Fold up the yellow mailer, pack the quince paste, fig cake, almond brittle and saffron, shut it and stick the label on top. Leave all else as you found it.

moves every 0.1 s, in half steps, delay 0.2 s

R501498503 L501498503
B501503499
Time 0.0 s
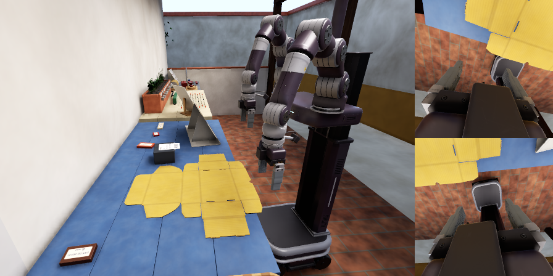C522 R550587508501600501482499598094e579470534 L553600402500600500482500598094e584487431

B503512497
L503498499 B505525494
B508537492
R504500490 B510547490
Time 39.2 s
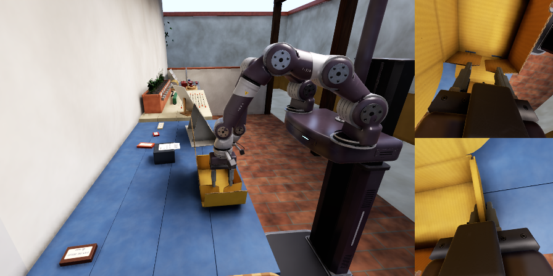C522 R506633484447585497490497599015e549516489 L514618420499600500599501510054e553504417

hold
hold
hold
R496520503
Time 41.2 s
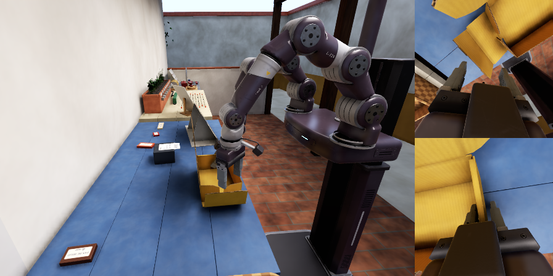C522 R506633483447585497490497599030e549515488 L520599397501600506559495581076e564489404

L499538405503418495500
L499568428502436496500
R498510499500500504500 L500592460501464498500
L501598489500486500500
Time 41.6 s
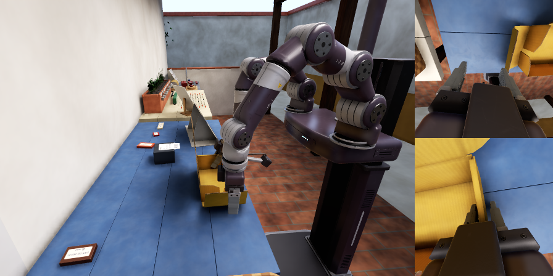C522 R506633483447585497490497599030e549515488 L519605376500599510501490599076e563494389

L498556521
L496502543
L495468554
L495456558
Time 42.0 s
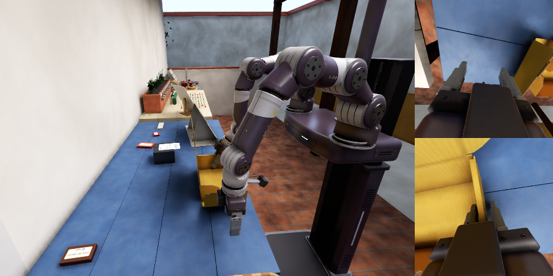C522 R506633483447585497489497599030e549515488 L519620375499599511490489599076e557506384

L494454569
L491458580
L490468585
L492478586
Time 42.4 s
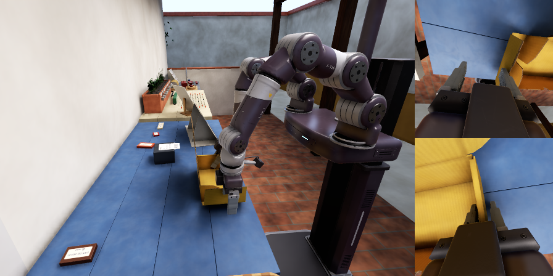C522 R506633483447585497489497599030e549515488 L518611389498599510490490599076e559499393

L493490584
L493502580
L492514572
L492524563498500499500
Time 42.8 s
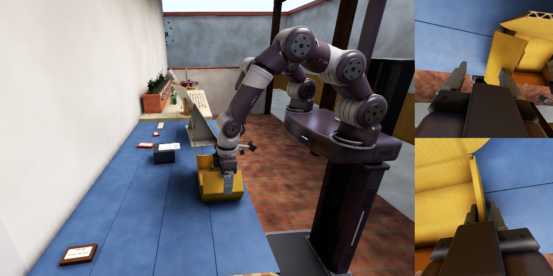C522 R506633483447585497489497599030e549515488 L516607407498599510490490599076e559495404

L493530541487500498500
L490530520481500497500
L487534509485500499500
L487536504
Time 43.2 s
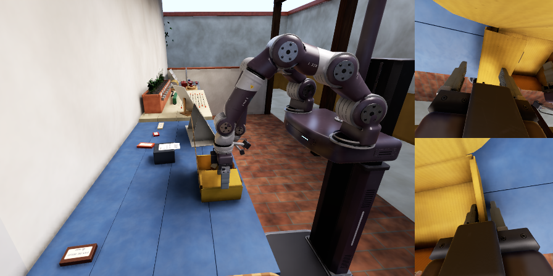C522 R506633483447585497489497599030e549515488 L514612418500600504489496599076e556498413

L492524503
hold
L500502500
hold
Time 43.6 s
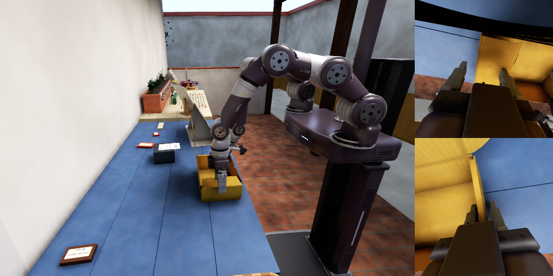C522 R506633483447585497489497599030e549515488 L512618419500600500489500599076e553504416

L500502504501500503480
L494506521502500514500
L491514536503500526500
L494524530503500538500
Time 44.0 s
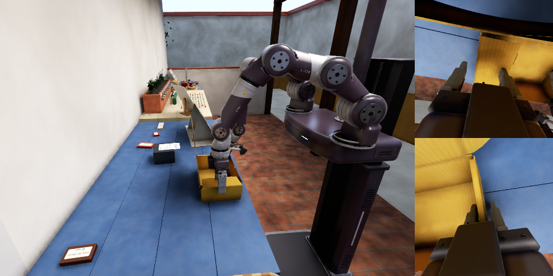C522 R506633483447585497490497599030e549515488 L511618420498600501489499599061e553504416

L497526519505500543500
L502528505504500545500
L504536497503500542500
L507544486494500533500
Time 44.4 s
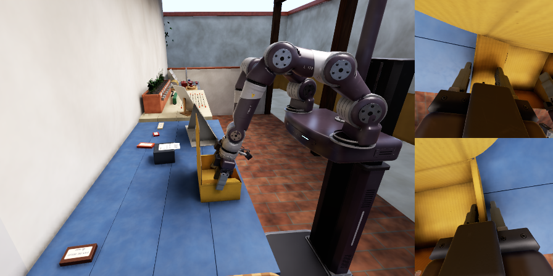C522 R505633483447585497490497599030e549516488 L510620426469595504490493599055e556503420

L510552480483498520500
R496502500500500500500 L496504500501500494500
L495504502
hold
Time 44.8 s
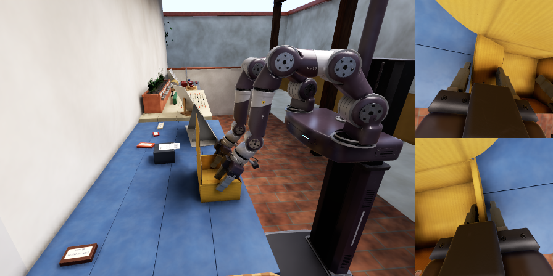C522 R506633483447585497490497599030e549516488 L510621426446584506492488599057e557506420

hold
hold
hold
hold
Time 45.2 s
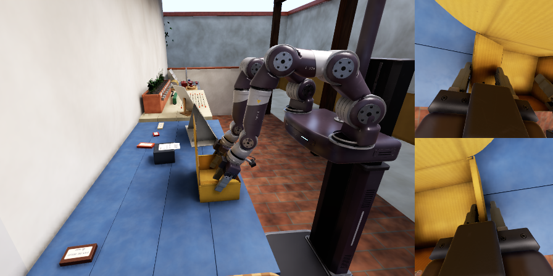C522 R504633483447585497490497599030e549515488 L509621426452587508491486599056e557504419

hold
hold
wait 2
R503508499 L503508504496502498500
R503512499 L502516505
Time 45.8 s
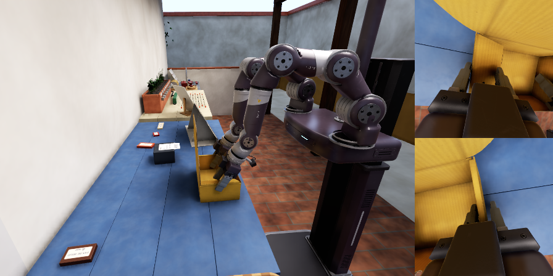C522 R505633483447585497490497599030e549515488 L509621426452588507491487599056e557504419

L502520505
L498518504499500502500
L499512502
hold
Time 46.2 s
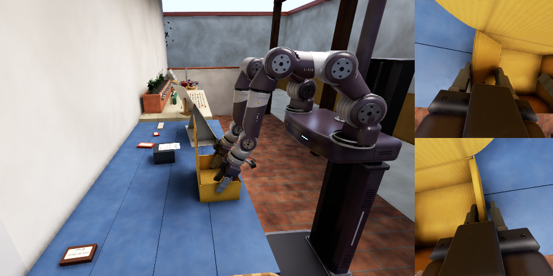C522 R505633483447585497490497599030e549515488 L509624427453588506492489599057e556506421

hold
hold
L500508500498500504500
L498516499495500504500
L499518493492498507500
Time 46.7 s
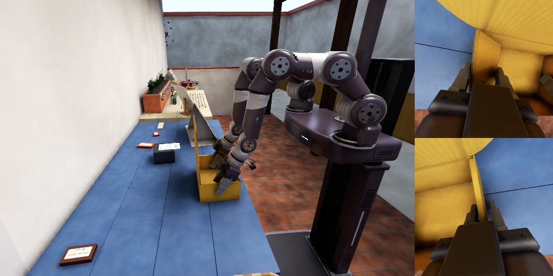C522 R505633483448585497490497599030e549515488 L509625427452588506492489599057e556508421

L504516484489496508500
L506514474487496507500
R502510501 L506512470486496506500
L505510478
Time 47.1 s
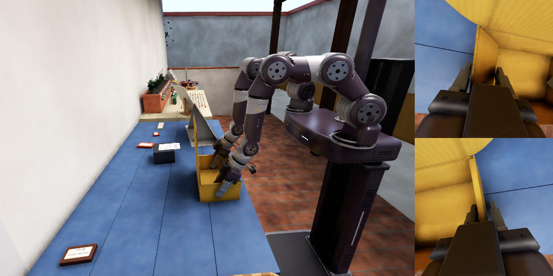C522 R505633483448585497490497599030e549515488 L509629425448586501491494599056e555512422

L503508490
hold
hold
hold
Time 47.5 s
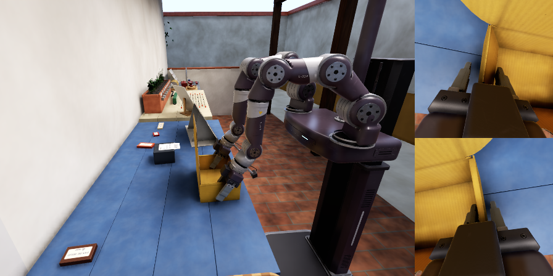C522 R505633483448585497490497599030e549516488 L509630422446584495490500599057e554514423

hold
hold
L503506495499502502460
L503506495499502502460
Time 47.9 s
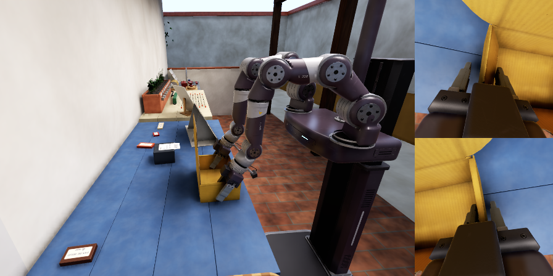C522 R505633483448585497490497599030e549516488 L509630421446584494489500599057e554514423

L501506494500500500460
L499506493499500502490
L499506497499502502491
L498508499499502502491
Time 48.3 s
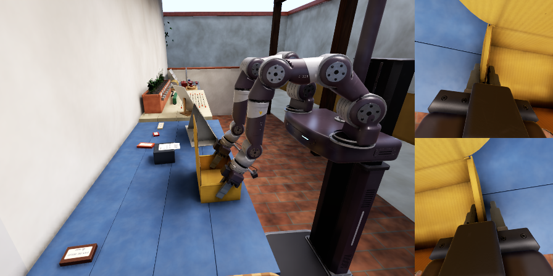C522 R505633483448585497490497599030e549515488 L510630421447585494489500599018e554514422

L498512499499502502492
L498514499
hold
hold
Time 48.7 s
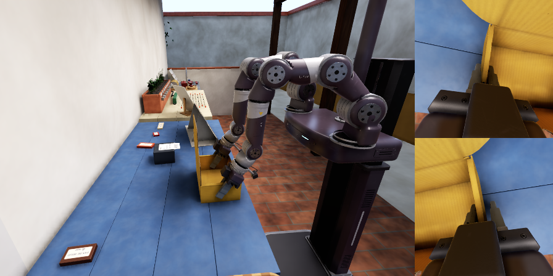C522 R505633483448585497490497599030e549516488 L510631421446584494489500599015e554514422

hold
hold
hold
L499518497496502500506
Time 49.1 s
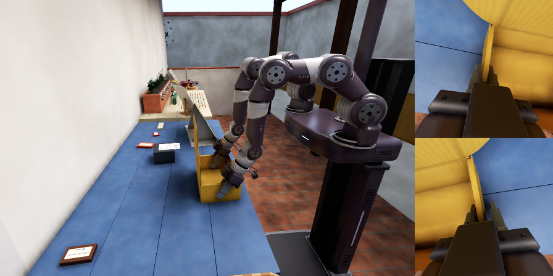C522 R505633483448585497490497599030e549516488 L510631421446584494489500599014e554514422

L499522493492502498500
L499524493494502499500
L498526495
L497528496
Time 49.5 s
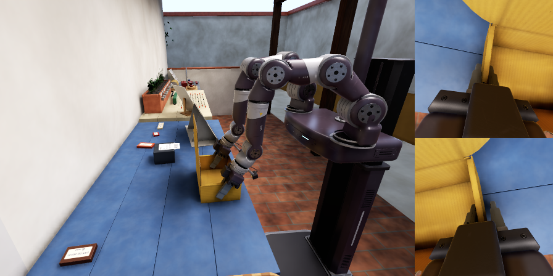C522 R505633483448585497490497599030e549516488 L510631420447584492489502599015e553514423

L497528496
hold
hold
L497522496498502504515
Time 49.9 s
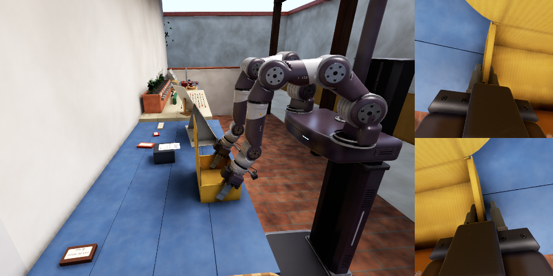C522 R505633483448585497490497599030e549516488 L510632420448585491488503599015e553515423

hold
hold
hold
hold
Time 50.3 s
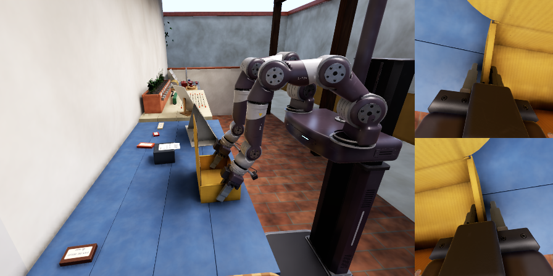C522 R505633483448585497490497599030e549516488 L510632420449585492489503599029e553515423

L496522500
L496524500
hold
hold
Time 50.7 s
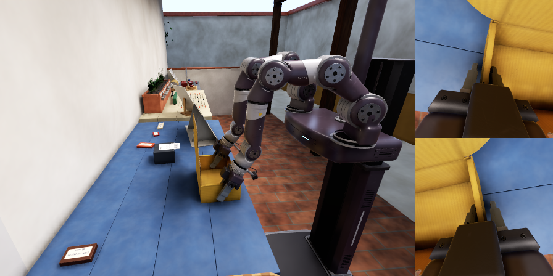C522 R505633483448585497490497599030e549516488 L510633420449586492489503599029e553515423

hold
R502508501499498502526 L494522499498502508526
R496496500489498499500 L496516500
R493478501483496494500 L493506501501502507500
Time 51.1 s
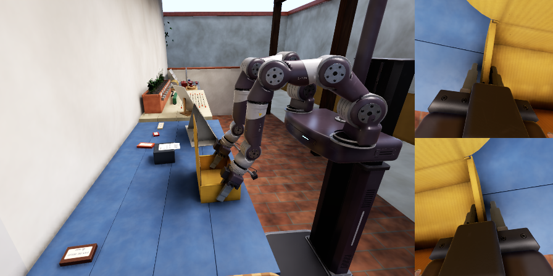C522 R505633483448585497490497599030e549516488 L510633420449586492489503599034e553515423

R499456502490496484500 L492490503513504505500
R513440502501498471500 L491472504524504501500
R521430502510500458500 L504452502518504487500
R528426503513500448500 L518436500506502471500
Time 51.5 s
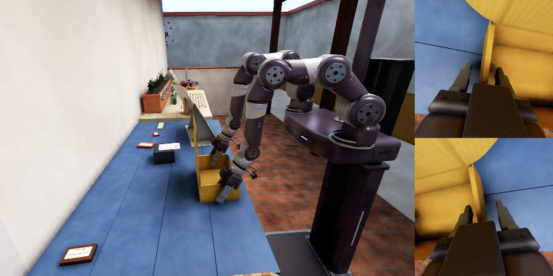C522 R504627483456589490488505599056e550510492 L509631421449586498491497600055e553514421

R529426501511500447500e507470499 L521430504498500459500e514428498
R526432502511500452500 L522432505496500451500
R517454502507500468500 L524432506496500446500
R509482500503500486500 L526432502495500448500
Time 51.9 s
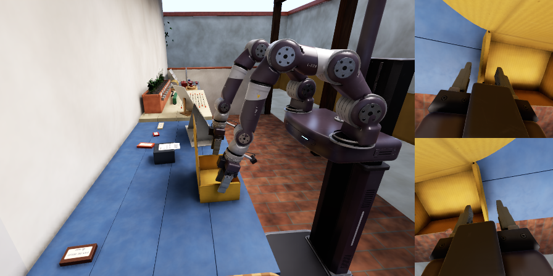C522 R509612484489599498489501599056e554498493 L512618421470595503491494599055e557501417

L519450503498500463500
L510476503
hold
hold
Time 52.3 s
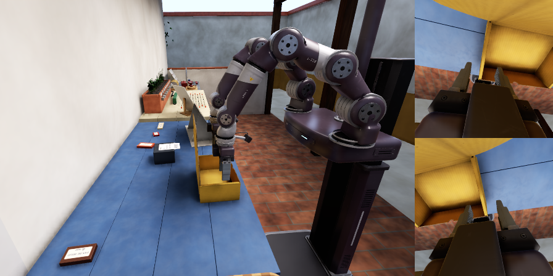C522 R511608484499600500489500599056e554496493 L516607421499600500490500599055e559494418

hold
R527474527500508500500 L506504449500496500533
R553448554500516500500 L511510400500490500500
R568436564500518500500 L515510378500486500500
R570438565501518498500 L513510377500486500500
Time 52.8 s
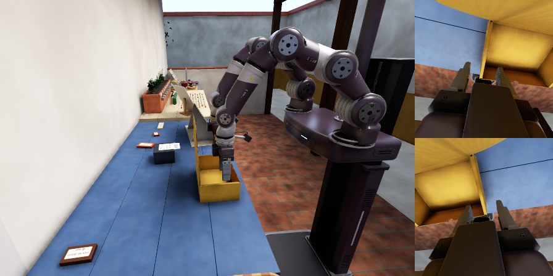C522 R513607486500600500492500600056e556494494 L516607418500600500489500599075e559494415

R568440566501520498500 L511512378497486501500
R565440567501520498500 L509512377497488501500
R567440568501520498500 L509510377497488501500
R563442561501518498500 L512510376497486501500
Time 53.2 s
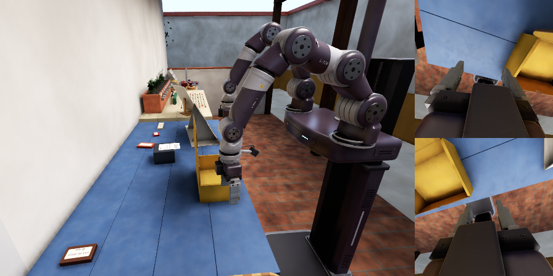C522 R526594499499600500505500600056e570480502 L519610392500600501479499598088e558496400

R541462539 L512512376497486501500
R517486515 L510512384500488500500
L504508426
L503502472497498501500
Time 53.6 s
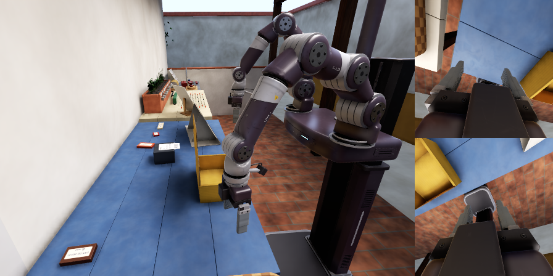C522 R538583511499600499517501599056e584472508 L521612366500600500470500595088e560500384

hold
R504498505500502500500
hold
L500498500
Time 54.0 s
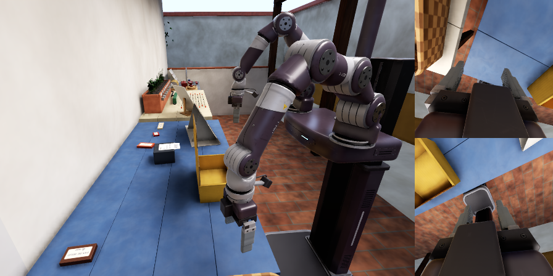C522 R538583511500600500517500599056e584472508 L521614356500600500467500594088e561503378

hold
R502500501 B505501498
B515503494
B526504489
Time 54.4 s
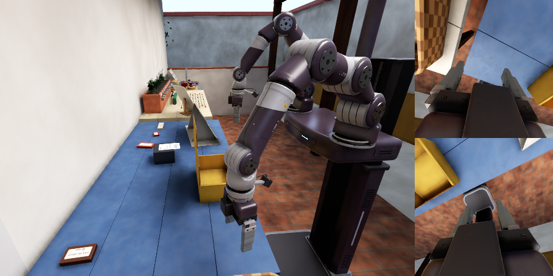C522 R538582511500600500518500598056e584472508 L521613356500600500467500594088e561503379

B535506484
B544507480
B552508477
B557509474
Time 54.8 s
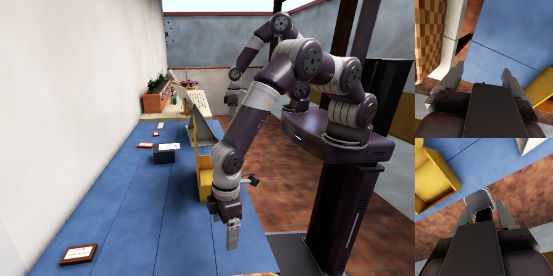C522 R531582511500600500520500598056e576472507 L509613357500600500470500595088e549503378

B561510472
B564510471
B566510471
B565510471
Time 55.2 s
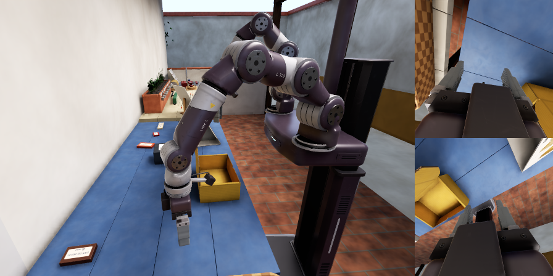C522 R511583513500600500528500596056e556472505 L478613361500600500477500597088e520503379

B561510473
B556509475
B550508478
B543507481
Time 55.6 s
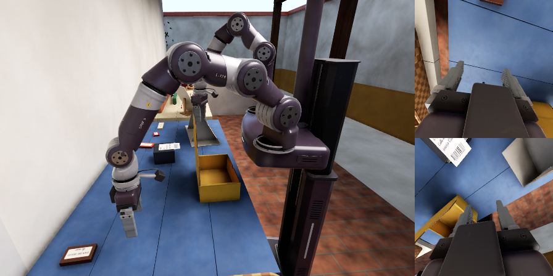C522 R488583517500600500536500593056e533472505 L443614369500600500485500599088e486503383

B534506485
B524504489
B513502493
hold
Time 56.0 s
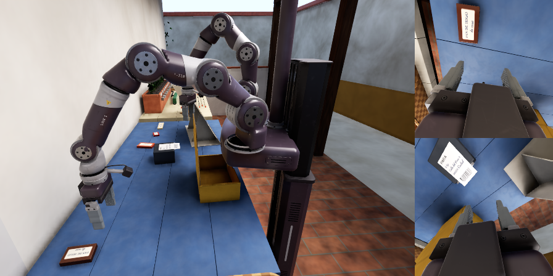C522 R473583521500600500541500591056e518472506 L420614375500600500491500600088e464503387

hold
hold
hold
hold
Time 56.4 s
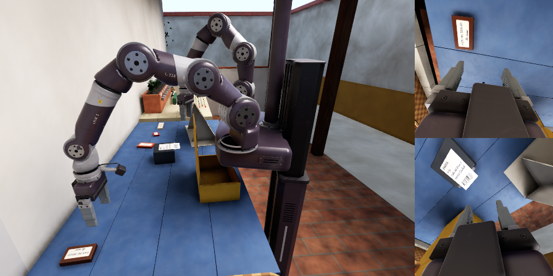C522 R472582522500600500542500591056e516472507 L416613377500600500492500600088e460502388

hold
hold
hold
L481508465500496500500
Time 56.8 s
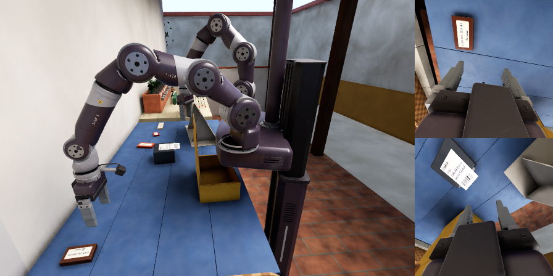C522 R471583522500600500542500591056e515472507 L415614377500600500492500600088e460503388

L455520431500490500500
L443526414500488500500
L448524419500490502500
L470514449500494502500
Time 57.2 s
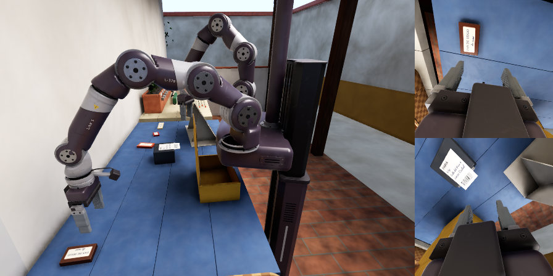C522 R472583522500600500542500591056e515472507 L411615370500600500489500599088e458508384

L492502482
L500496498
hold
hold
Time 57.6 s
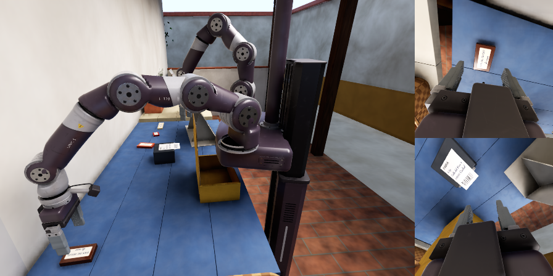C522 R471583522500600500542500591056e515472507 L404619359501600501484500599088e455518378

hold
L510528502500502502490
L518560504
L516576501500502500500
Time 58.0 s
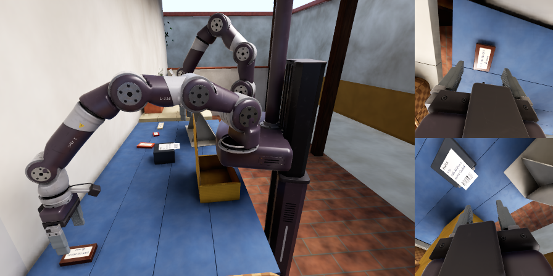C522 R471583522500600500542500591056e515472507 L404619359500600500484500599088e455518378

L508570500
L506550501
L502528502
L502510502
